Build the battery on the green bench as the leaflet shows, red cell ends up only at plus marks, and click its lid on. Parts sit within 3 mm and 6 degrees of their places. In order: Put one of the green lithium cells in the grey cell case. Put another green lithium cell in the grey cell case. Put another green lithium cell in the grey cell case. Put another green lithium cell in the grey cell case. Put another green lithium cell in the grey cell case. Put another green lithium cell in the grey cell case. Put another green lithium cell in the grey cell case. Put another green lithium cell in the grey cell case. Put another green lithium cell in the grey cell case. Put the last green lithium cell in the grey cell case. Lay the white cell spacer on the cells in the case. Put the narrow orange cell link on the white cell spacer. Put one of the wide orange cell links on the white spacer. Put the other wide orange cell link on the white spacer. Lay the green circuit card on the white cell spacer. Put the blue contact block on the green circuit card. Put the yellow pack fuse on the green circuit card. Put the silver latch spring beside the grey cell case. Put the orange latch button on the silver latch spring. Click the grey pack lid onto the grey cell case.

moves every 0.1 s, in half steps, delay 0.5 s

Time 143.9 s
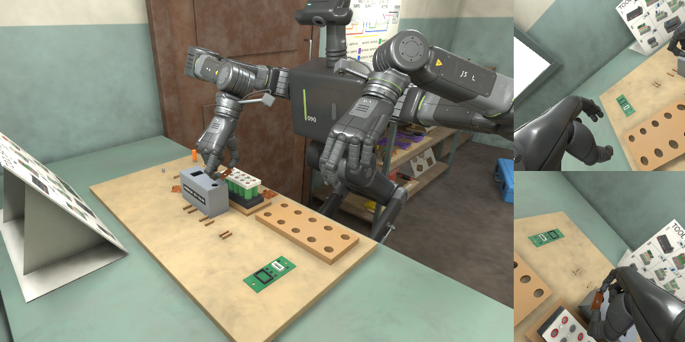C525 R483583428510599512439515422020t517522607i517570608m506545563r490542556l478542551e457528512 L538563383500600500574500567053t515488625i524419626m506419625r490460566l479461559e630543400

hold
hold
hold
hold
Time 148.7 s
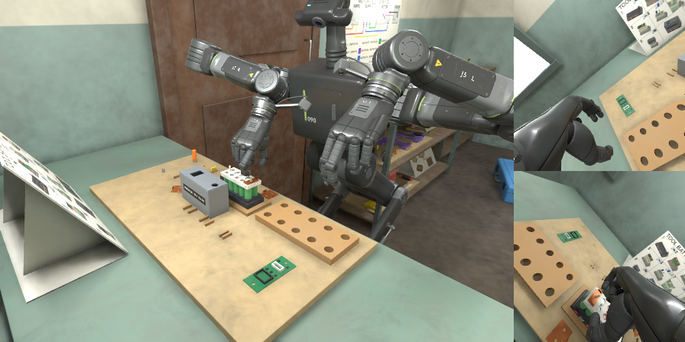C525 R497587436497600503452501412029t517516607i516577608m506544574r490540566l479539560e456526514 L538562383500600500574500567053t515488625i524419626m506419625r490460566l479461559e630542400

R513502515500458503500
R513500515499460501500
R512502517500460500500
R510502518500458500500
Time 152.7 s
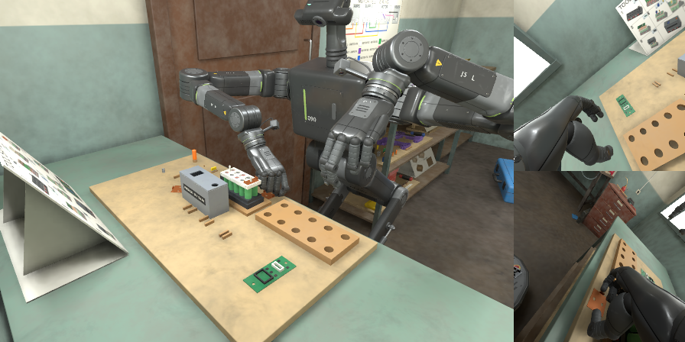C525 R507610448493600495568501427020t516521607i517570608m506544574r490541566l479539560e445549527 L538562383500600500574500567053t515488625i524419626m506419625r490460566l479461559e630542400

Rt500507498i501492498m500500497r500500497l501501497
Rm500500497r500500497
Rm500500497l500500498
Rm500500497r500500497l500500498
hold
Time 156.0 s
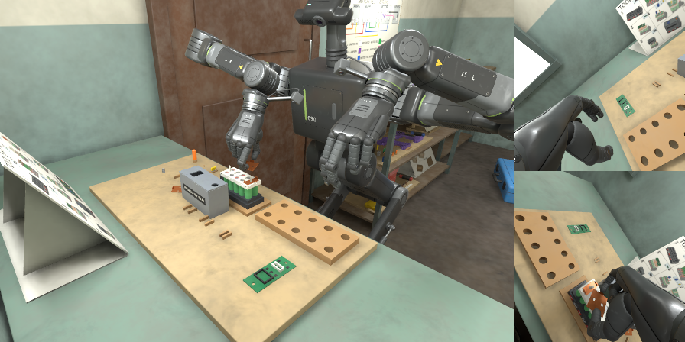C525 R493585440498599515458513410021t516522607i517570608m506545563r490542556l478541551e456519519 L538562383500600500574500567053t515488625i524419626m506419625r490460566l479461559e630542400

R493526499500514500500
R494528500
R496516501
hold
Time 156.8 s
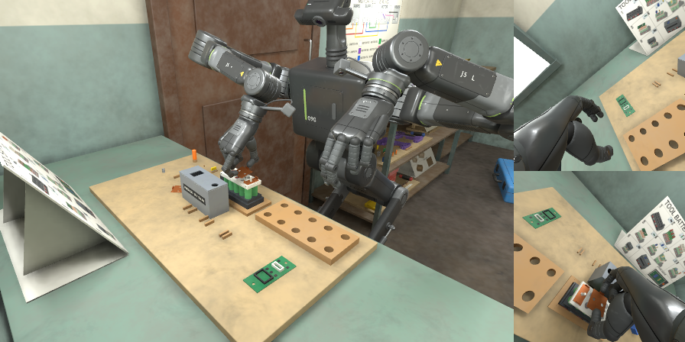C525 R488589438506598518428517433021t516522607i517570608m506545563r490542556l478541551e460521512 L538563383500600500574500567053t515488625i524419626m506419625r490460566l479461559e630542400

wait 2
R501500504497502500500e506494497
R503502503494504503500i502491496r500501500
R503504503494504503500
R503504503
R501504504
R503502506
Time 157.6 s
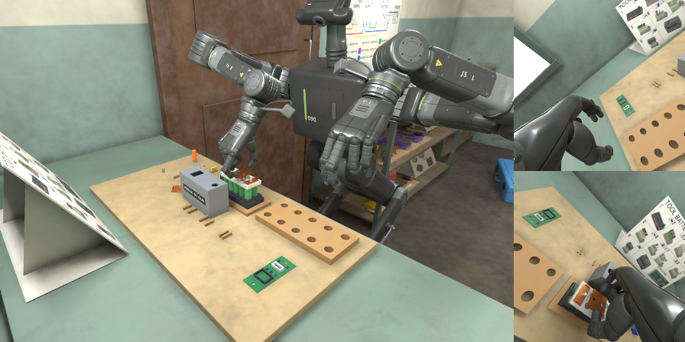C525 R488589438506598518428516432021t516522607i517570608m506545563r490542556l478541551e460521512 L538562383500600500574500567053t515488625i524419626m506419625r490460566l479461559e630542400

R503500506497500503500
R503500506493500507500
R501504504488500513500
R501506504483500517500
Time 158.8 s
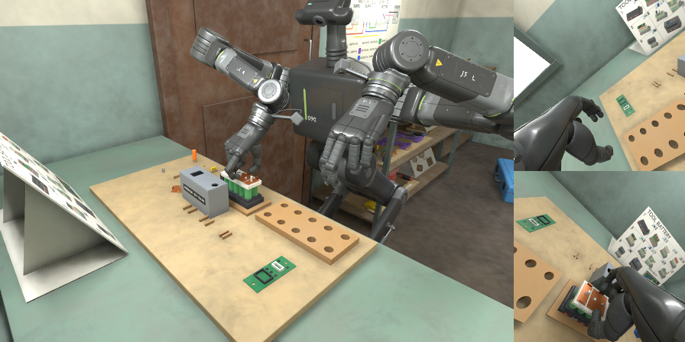C525 R489592438493600504426498433021t516522607i518570608m506545563r490543556l478541551e462518511 L538562383500600500574500567053t515488625i524419626m506419625r490460566l479461559e630542400

Lt500514500i495484500m499526481
Lt500521499i494482500m500534462
Lt500519497i494483497m501526458
Lt500512498m501511469
hold
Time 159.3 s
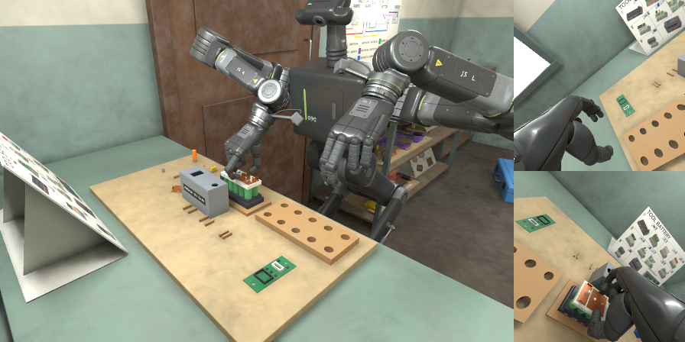C525 R489592438493600504426498433021t516522607i518570608m506545563r490543556l478541551e462518511 L538563383500600500574500567055t515489625i523417626m506421625r490460566l479461559e630542400

Li499499500m500500494
hold
hold
hold
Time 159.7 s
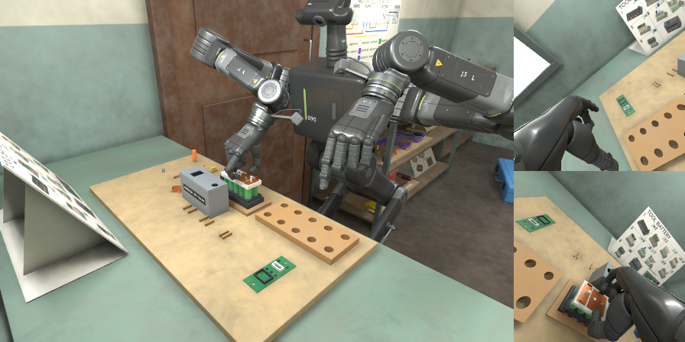C525 R489592438493600504426498433021t516522607i518570608m506545563r490543556l478541551e462518511 L538562383500600500574500567070t515511623i516395624m506456580r490460566l479461559e630542400

Rt500503499i500495498
Rt499500500i500499500
Rt500499500i500501500
Rt500498500i500502500
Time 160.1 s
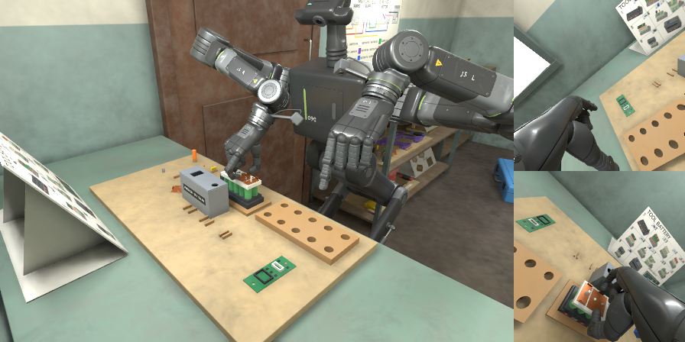C525 R489592438493600504426498433021t516522607i518570608m506545563r490543556l478541551e462518511 L538562383500600500574500567072t515512623i516396624m506456574r490460566l479461559e630542400

Rt500497500i500503500
Rt499495500i499506500m500499503r500499502l500499501
Rt500497500m500499506r500499504l500499504
Rm500500506l500499503
Rm500500506r500499506l501499506
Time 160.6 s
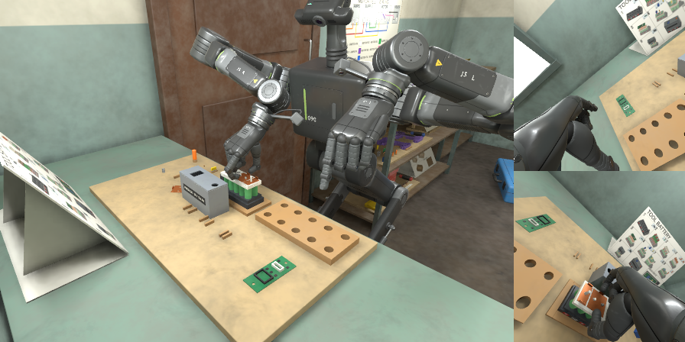C525 R489592438493600504426498433021t516521607i517570608m506545563r490543556l478541551e462519511 L538563383500600500574500567072t515512623i516396624m506456574r490460566l479461559e630542400

Rm500500505
R496484507r500499505 L486500514500504500500t500490501i499505501
R486458517m500500502r500500502l500500502 L461506532500510500500t500484501i499511501
R468444536m500500501r500500502e483470553 L436512552500514500500t500485499i500512501
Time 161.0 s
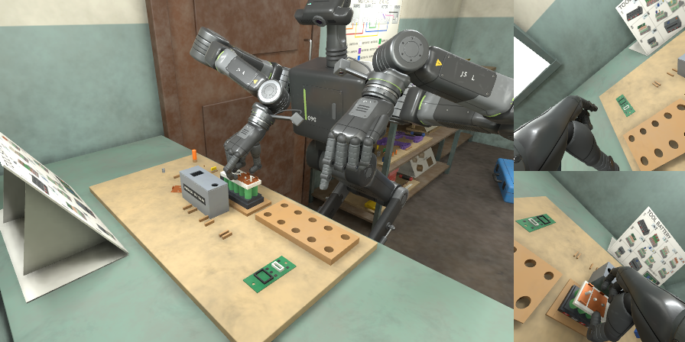C525 R489592438493600504426498433028t516517607i517576608m506544567r490542559l478540554e462519511 L538562383500600500574500567072t515512623i516396624m506456574r490460566l479461559e630542400

R443452559m500500501r500500501e468474580 L421518562500518500500t500488493i500508499
R428466575500500497500e455486601 L412520568500520500500t500488486i500508491
R422472581499500496500e454500608 L411520570500522500500t501490485i500510485e423482482
R425472581e460504611 L412518571500522500500t500496491i501511483e418482485
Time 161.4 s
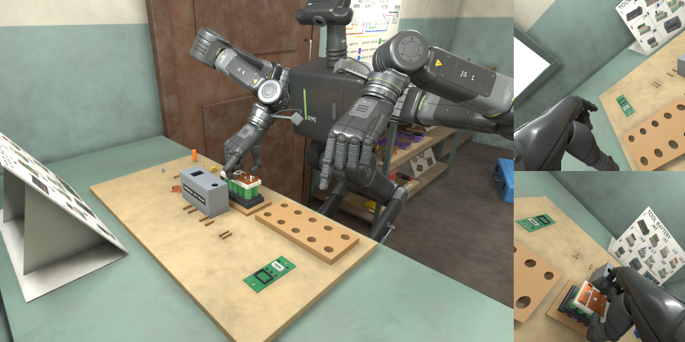C525 R489592438493600504426498433028t516517607i516577608m506544573r490541564l479540558e462518511 L537563383500600500574500567069t515510623i515397625m506456574r490460566l479461559e629542400

R425472581499500499500e468510614 L414518570500520500500t500498496i500502497e415486493
R427472579e475516612 L414520570500520500500t500494498i500500504m500500499r500500499l500500499e411492498
R424472579500500497500e480522616 L412520568500520500500t500499500i500499499m500501500r500499500l501500500e407494496
R424470579e488526616 L411518570499522501500t500498501i501505495m500500499r500500499l500500499e407496505
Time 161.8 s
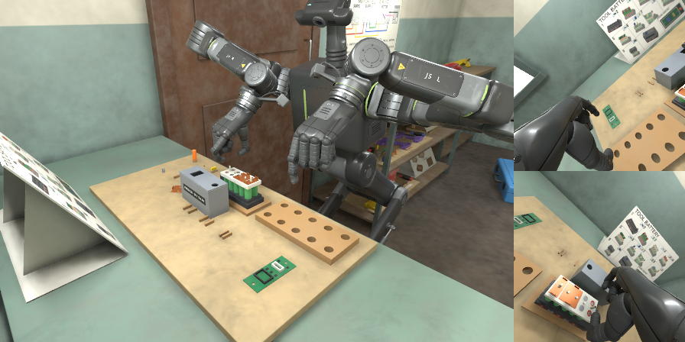C525 R477582450494600504426498433028t516517607i516577608m506544574r490540566l478540559e453514532 L520567396500600500583500556038t515488615i515415621m506456574r490460566l479461559e613539395

R424472579497500497500e495532612 L412520568500522500500t500497501i501508494m500500497r500500497l501499498e404500508
R427472579e501536606 L414520567501520501500t500494500i501508497m500500497r500500497l501500497e407502513
R424470579499500499500e508538599 L414520567501520501500t500501499i500499499m500500501r500500501l500500501e407504519
R425472578500500497500 L415520568500520503500t500503498i499495499m500500503e406506526
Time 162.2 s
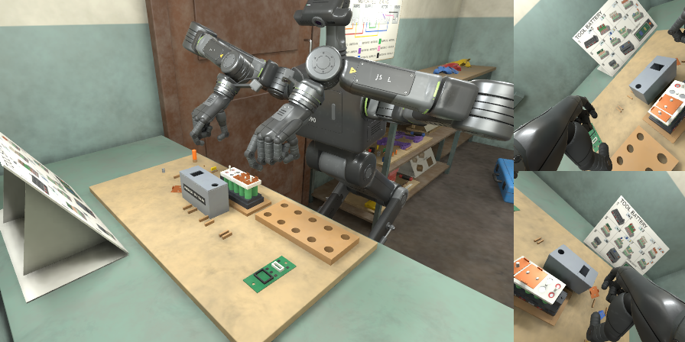C525 R462577466495600503426498433028t516517607i516577608m506544574r490540566l478540559e448517555 L502571409501600500590499543030t516483608i515420615m506456574r490460566l478461559e595536394

R425472578 L414520567499520501500l500500502e407512530
R425470578499502499500 L414518567499522501500i500498500r500500501l500500501e410512536
R428472578499502499500 L414520567501522501500t500501500e413510541
R435476571 L416520567501520501500e413514547
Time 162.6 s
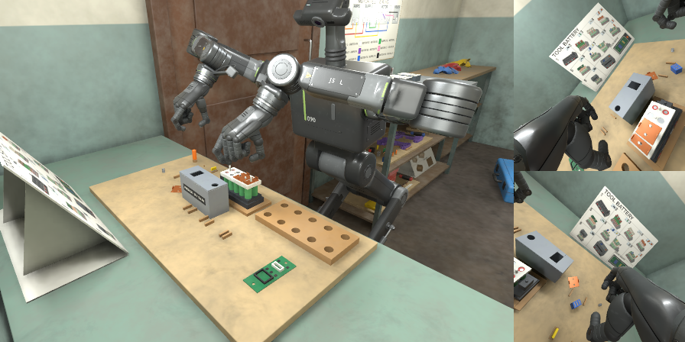C525 R446571482497600501426499433028t516517607i516577608m506544574r490540566l478540559e448524578 L484575423501600501596499530022t516479608i517428608m506456571r490460563l479461557e576536397

R447478558 L415520565500520500500e415518554
R464482537500500500500 L415520565499522501500e418522560
R485490519 L416524564500522503500e422524564
R499496504 L435542551500516503500
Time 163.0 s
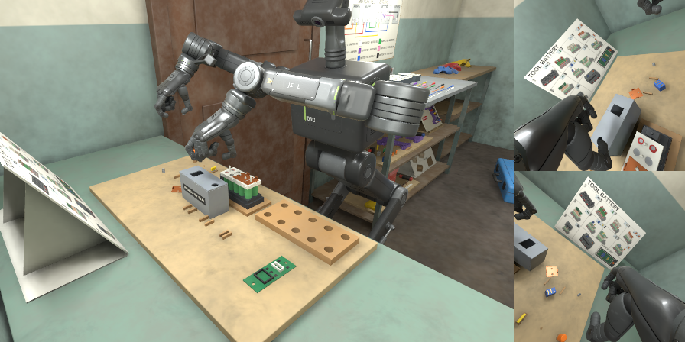C525 R430566497499600500425499433028t516517607i516577608m506544574r490540566l478540559e451532594 L466580437501600500599499515029t516483607i516423608m506456574r490460566l479461559e557538404

L462568530501508501500
L486576512
L499568501
L503546500499500501500
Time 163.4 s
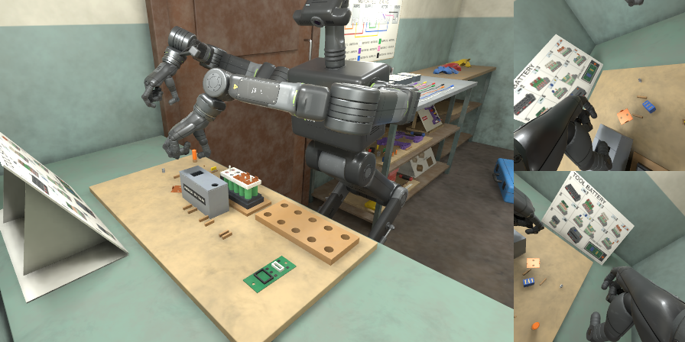C525 R420562508500600500425500433028t516517607i516577608m506544574r490540566l478540559e453536599 L448585450502600500600498500029t516483607i516423608m506456574r490460566l478461560e541542416

hold
hold
L503498500
hold
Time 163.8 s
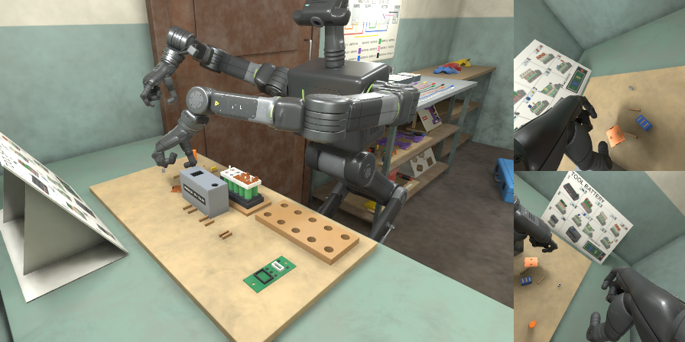C525 R420563508500600500425500433028t516517607i516577608m506544574r490540566l478540559e453536599 L440596456502600501600498494029t516483607i516423608m506456574r490460566l478461560e536548420

hold
hold
R504496499
R506496497 L504496499
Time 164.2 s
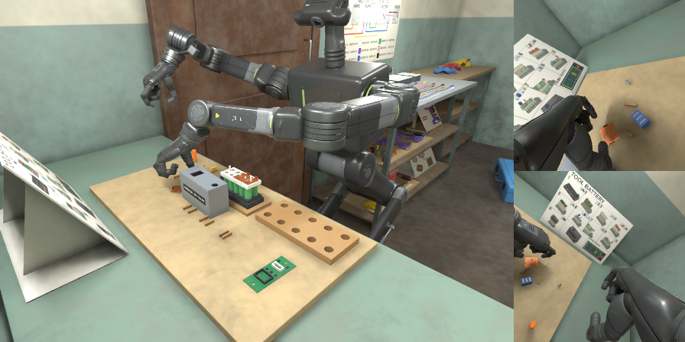C525 R420562508500600500425500433028t516517607i516577608m506544574r490540566l478540559e453536599 L440602456501600500600499494029t516483607i516423608m506456574r490460566l478461560e535552420

hold
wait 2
L501498499
hold
L503498500
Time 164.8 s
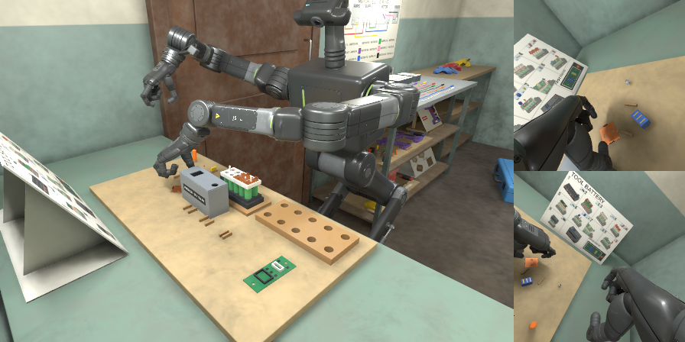C525 R421562507500600500425500434028t516517607i516577608m506544574r490540566l478540559e453536599 L440602456501600500600499494029t516483607i516423608m506456574r490460566l478461560e536552420

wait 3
L503514500500504500500
L504530501e499514501
L504538501500504500500e499516501
L503530500
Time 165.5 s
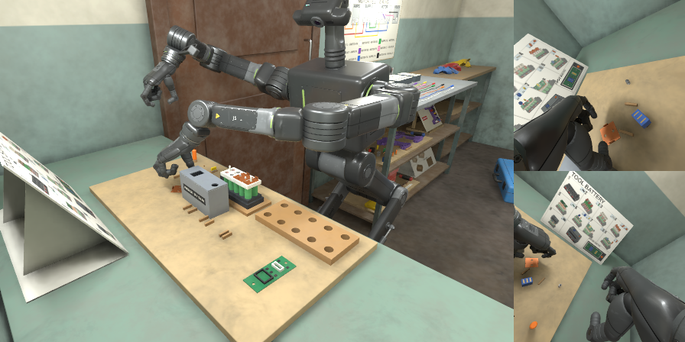C525 R421562507500600500425500433028t516517607i516577608m506544574r490540566l478540559e453536598 L440602456501600500600499494029t516483607i516423608m506456574r490460566l478461560e536552420

L503516500
hold
hold
L503498500t501496500i500503500
Lt501494499i500505500
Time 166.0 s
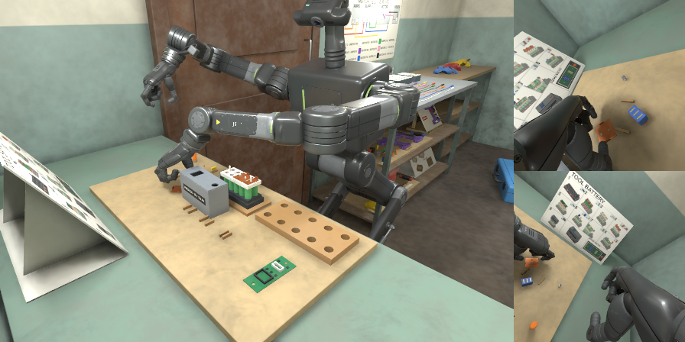C525 R421562507500600500425500433028t516517607i516577608m506544574r490540566l478540559e453536598 L441608456502600500600498492029t516483607i516423608m506456574r490460566l478461560e536555420

hold
Li501505500
Li500505500
Lt500499500i500505500
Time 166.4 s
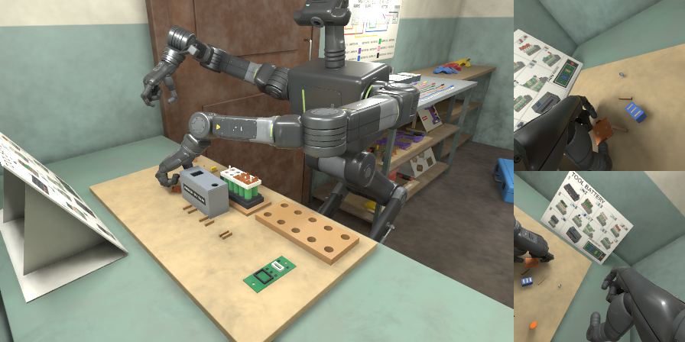C525 R421562507500600500425500433028t516517607i516577608m506544574r490540566l478540559e453536598 L441610456501600500600499492029t516483607i516423608m506456574r490460566l478461560e536555420

Lt500504500i501505500
Li501505500
Li501505500
Li500505500
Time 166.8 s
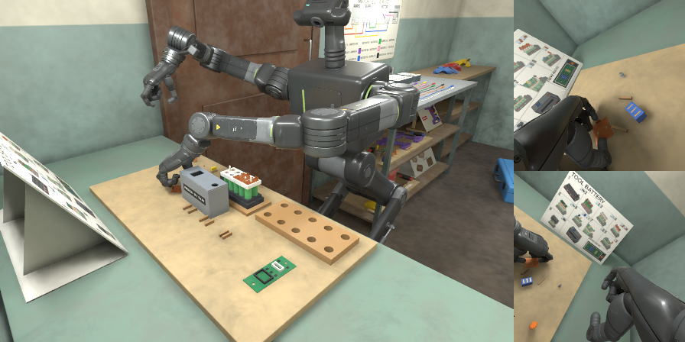C525 R421562507500600500425500433028t516517607i516577608m506544574r490540566l478540559e453536598 L441610456502600500600498492019t517477606i517430608m506456574r490460566l478461560e536555420

Li500505500
Li500505500
Li501505500
Li501505500
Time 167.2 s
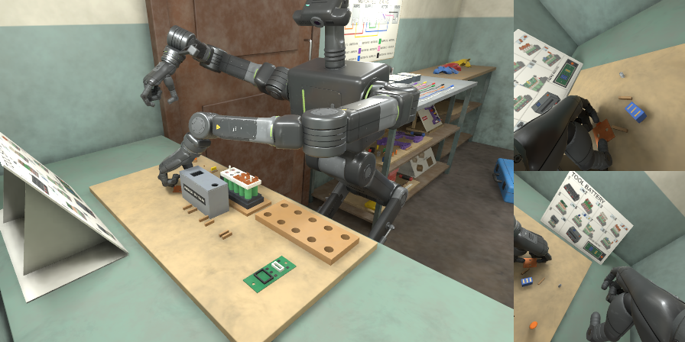C525 R421562507500600500425500433028t516517607i516577608m506544574r490540566l478540559e453536598 L441610456502600500600498492020t517481606i518436608m506456574r490460566l478461560e536555420

Li501506500
Lt499501500i500506499
Li500501499
Lt500497500i500502498m500500499r500500499l501500499
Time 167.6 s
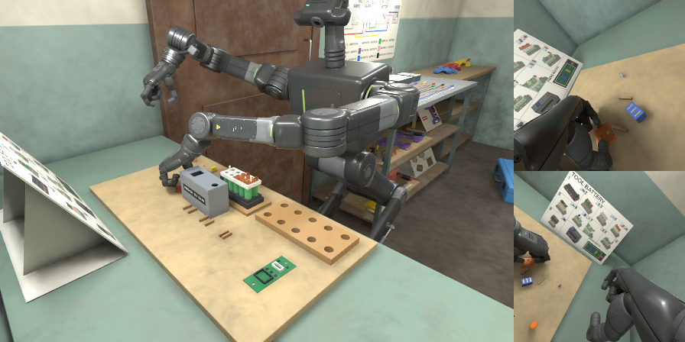C525 R421562507500600500425500433028t516517607i516577608m506544574r490540566l478540559e453536598 L441610456502600500600498492018t517481606i518440608m506456574r490460566l478461560e536555420

Lt501494499i501504497m500500497r500500497l501500497
Lt500499500i500502500m500500501r500500501l501500500
Lt501496500i500501501m500500501r500500501l500500501
Lt501496501m500500502
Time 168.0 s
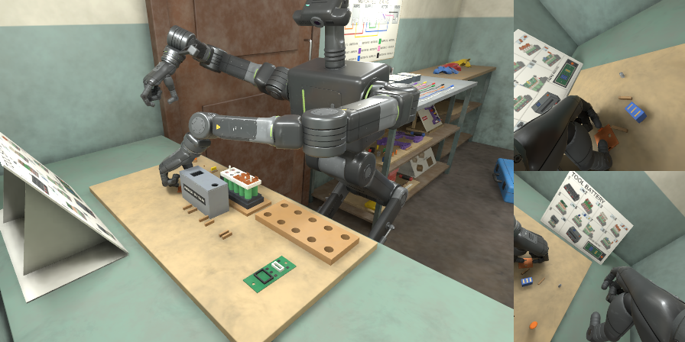C525 R421562507500600500425500433028t516517607i516577608m506544574r490540566l478540559e453536598 L441610456502600500600498492015t516482606i519447608m506456574r490460566l478461560e536555420

hold
Lt500495500
Lt500495500i500501500
Lt500495500
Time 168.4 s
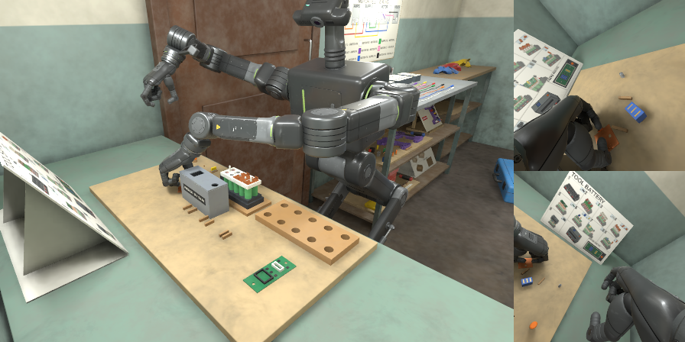C525 R421562507500600500425500433028t516517607i516577608m506544574r490540566l478540559e453536598 L441610456502600500600498492011t516478606i519448607m506457574r490460566l479461559e536555420

Lt500495500
Lt500495500
Lt500495499
Lt500495499
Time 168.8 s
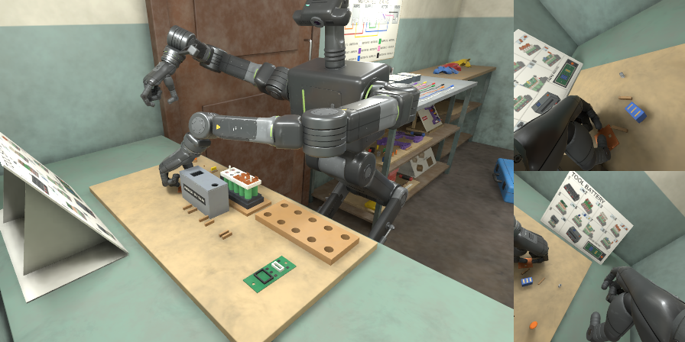C525 R421562507500600500425500433028t516517607i516577608m506544574r490540566l478540559e453536598 L441610456502600500600498492005t517472607i519448608m506457574r490460566l479461559e536555420

Lt500495500
Lt500496500
Lt500496500
Lt500495500
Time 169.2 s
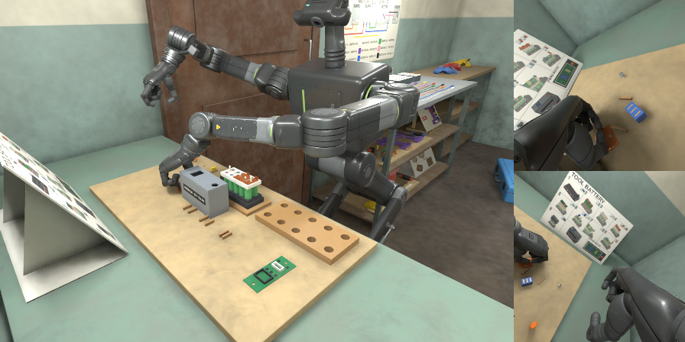C525 R421562507500600500425500433028t516517607i516577608m506544574r490540566l478540559e453536598 L441610456502600500600498492000t517466607i519449608m506457574r490460566l479461559e536555420

Lt500498499i500502499m500500499
Li501503498m500500497r500500498l500499498
L503488500t501498498i501503499r500500497l500500497
L503470500m500500497r500500497
L503454500t501500500i500500499l501500499
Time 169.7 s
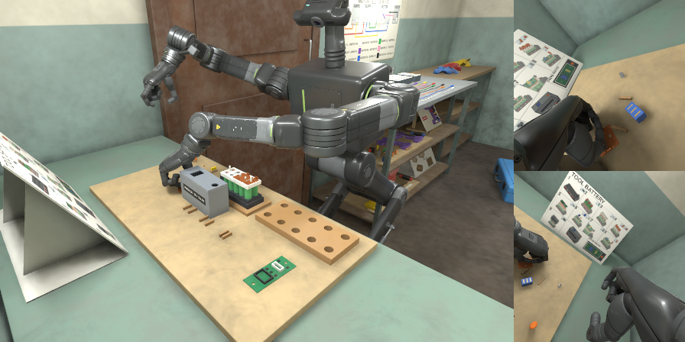C525 R421562507500600500425500433028t516517607i516577608m506544574r490540566l478540559e453536598 L441610456502600500600498492000t517460607i519448608m506457574r490460566l479461559e536555420

L503448500t499508502i498489501m500500501r500500501l501500501
L503458500t497518502i498480501m500500503r500500502l500500502
L503478500t498521500i497478500
Lt498515499i497483499m500500503r500500502l500500502
Lt500508499i498491499
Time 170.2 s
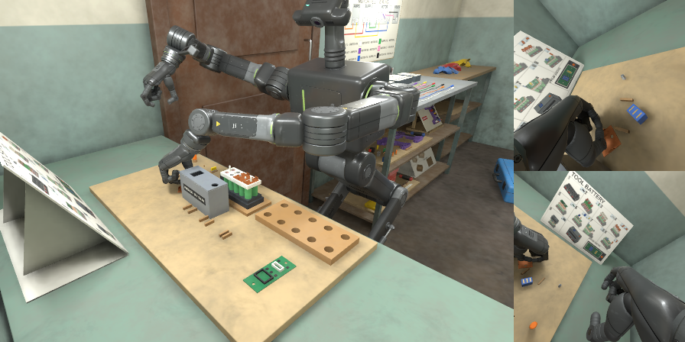C525 R421562507500600500425500433028t516517607i516577608m506544574r490540566l478540559e453536598 L441605456502600500600498492000t518460606i520449608m506457570r490460563l479461557e536553419

hold
hold
hold
hold
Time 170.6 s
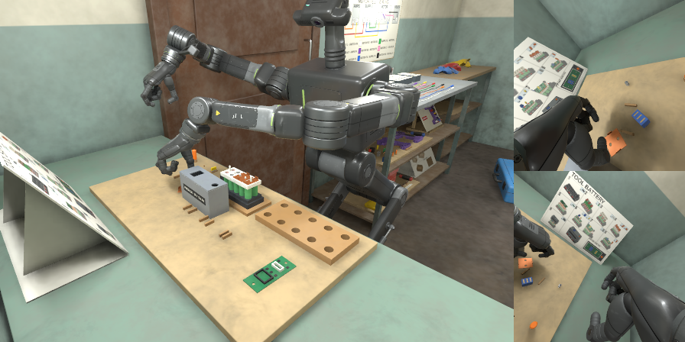C525 R421562507500600500425500433028t516517607i516577608m506544574r490540566l478540559e453536598 L441600456502600500600498492024t515481607i517426608m506457573r490460565l479461559e536551419

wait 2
L503468500
L503442500499498501500
L511444503490494502500e500456506
L524478507482490502500
L526514505479490502500
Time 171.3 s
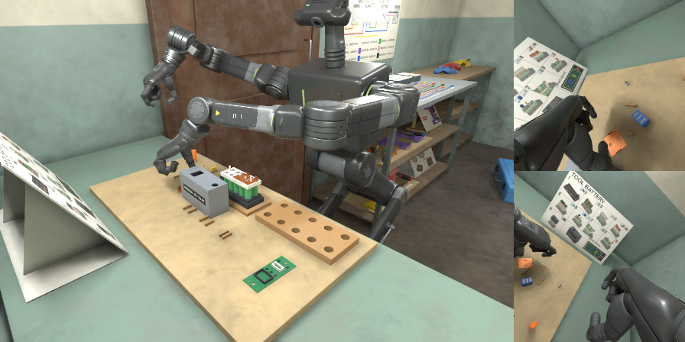C525 R421562507500600500425500433028t516517607i516577608m506544574r490540566l478540559e453536598 L441600456502600500600498492029t516483607i516422608m506457575r490460566l479461560e536551419

L521540504484490502500
L513550501492494500500
L507548501
L503528500
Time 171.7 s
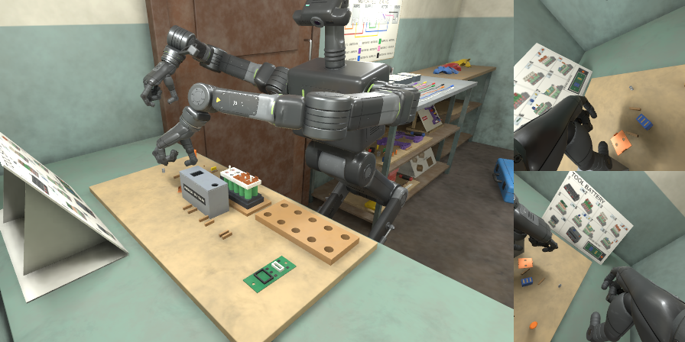C525 R421562507500600500425500433028t516517607i516577608m506544574r490540566l478540559e453536598 L442592456501600496600499494029t516483607i516422608m506457575r490460566l479461560e536546420

hold
hold
L503498500
hold
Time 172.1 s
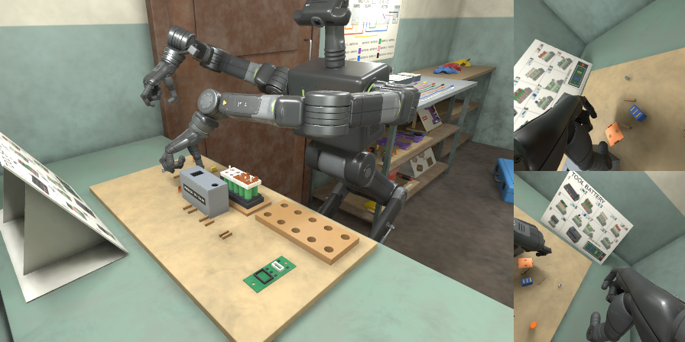C525 R421562507500600500425500433028t516517607i516577608m506544574r490540566l478540559e453536598 L445600456501599486600499500029t516483607i516422608m506457575r490460566l479461560e536545420

hold
hold
hold
hold
L501512501
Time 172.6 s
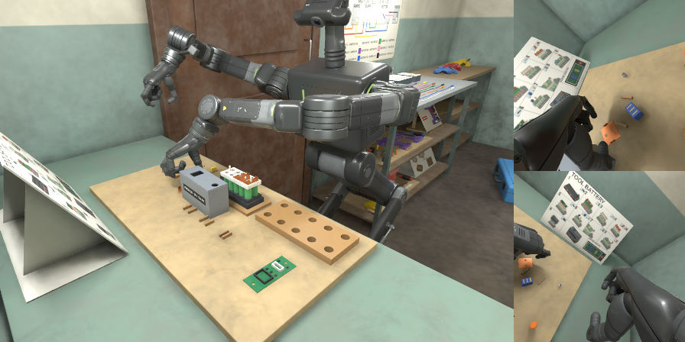C525 R421562507500600500425500433028t516517607i516577608m506544574r490540566l478540559e453536598 L445602456501599486600499500029t516483607i516422608m506457575r490460566l479461560e536547420

L501528501e494510506
L503536500
L503530500500500500500
L503518500
L503506500
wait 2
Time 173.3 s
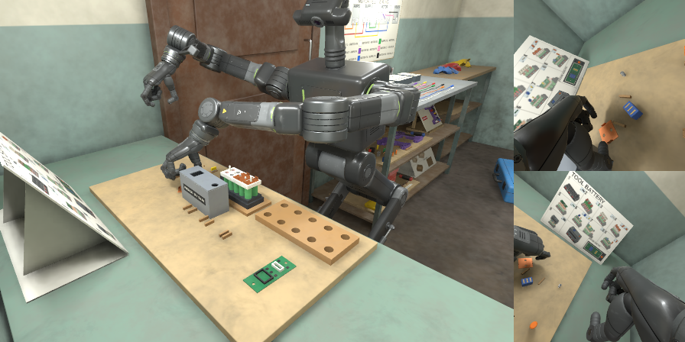C525 R421562507500600500425500433028t516517607i516577608m506544574r490540566l478540559e453536598 L445605456501599486600499500029t516483607i516422608m506457575r490460566l479461560e536548420

hold
L503498500
L503500500
L503502500
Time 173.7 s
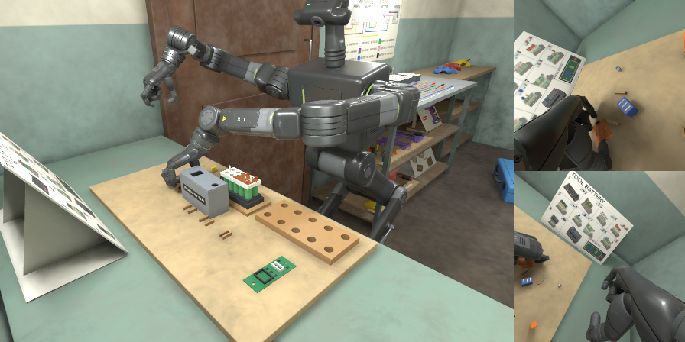C525 R421562507500600500425500433028t516517607i516577608m506544574r490540566l478540559e453536598 L445610456501599486600499500029t516483607i516422608m506457575r490460566l479461560e535550420

L503504500
L503504500
L503504500
L503504500
L503504500
L503496500
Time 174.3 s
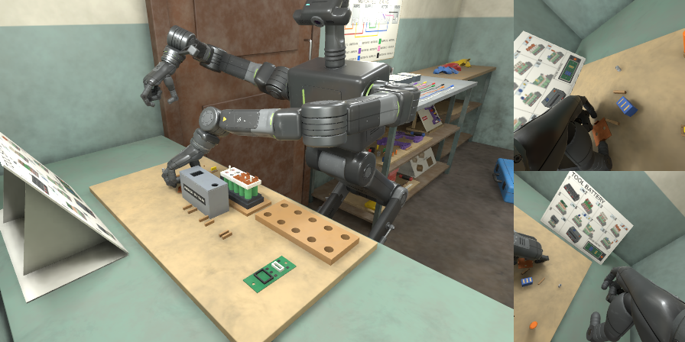C525 R421562507500600500425500433028t516517607i516577608m506544574r490540566l478540559e453536598 L445610456501599486600499500029t516483607i516422608m506457575r490460566l479461560e535550420

hold
hold
hold
hold
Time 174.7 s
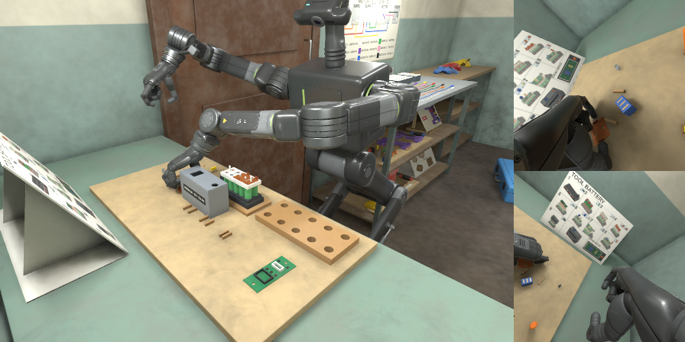C525 R421562507500600500425500433028t516517607i516577608m506544574r490540566l478540559e453536598 L445611456501599486600499500029t516483607i516423607m506457575r490460566l479461560e535551420

hold
L503494500
L503490500t501496499i500503500
Lt501494499i501505500
L503494500
Li501505500
Li500505500
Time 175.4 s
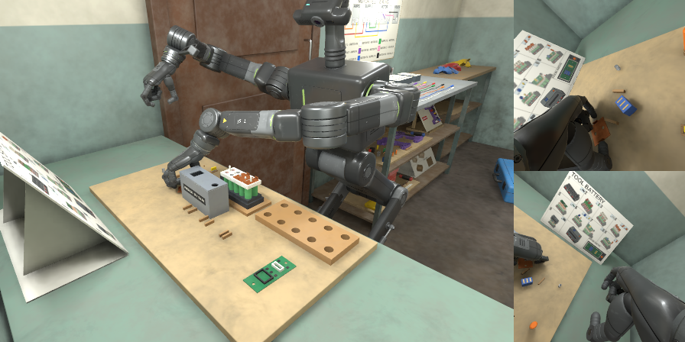C525 R421562507500600500425500433028t516517607i516577608m506544574r490540566l478540559e453536598 L445611456501599486600499500029t516483607i516422608m506457575r490460566l479461560e535551420

Lt500499500i500505500
Lt500503500i500501500
Lt500499499i500502499m500500498r500500499l500500499
Lt500495499i501504498m500500497r500500497l500500497
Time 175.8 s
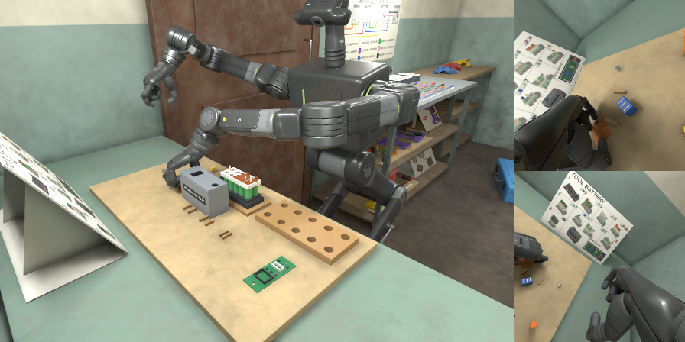C525 R421562507500600500425500433028t516517607i516577608m506544574r490540566l478540559e453536599 L445610456501599486600499500022t517478606i517427608m506457575r490460566l479461560e535551420

Lt500494499i501506498m500500497l501500497
Lt500494499i501507498m500500497r500500497
Lt500493498i501508497m500500497r500500497l501499498
Li501509497m500500497l500500498
